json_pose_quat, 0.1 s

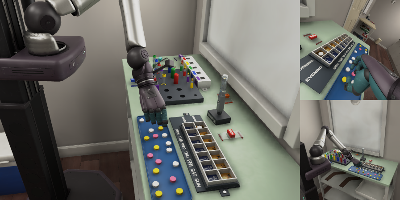R 473 -134 39, 18 0 -98, 34 -94 6, 13, tips 17 27 107, 17 67 108, 6 43 74, -10 40 66, -21 39 60. Base. Camera 494 -868 571, -7 86 -51, 100 8 -1
{"arm": {"position": [0.473, -0.134, 0.039], "rotation": [0.014, 0.981, 0.172, 0.088], "gripper": 0.013, "thumb": [0.017, 0.027, 0.107], "index": [0.017, 0.067, 0.108], "middle": [0.006, 0.043, 0.074], "ring": [-0.010, 0.040, 0.066], "little": [-0.021, 0.039, 0.060]}, "base": [0.000, 0.000, 0.000]}

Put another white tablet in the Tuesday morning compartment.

{"arm": {"position": [0.438, -0.140, 0.016], "rotation": [0.012, 0.982, 0.069, 0.173], "little": [-0.021, 0.040, 0.059]}}
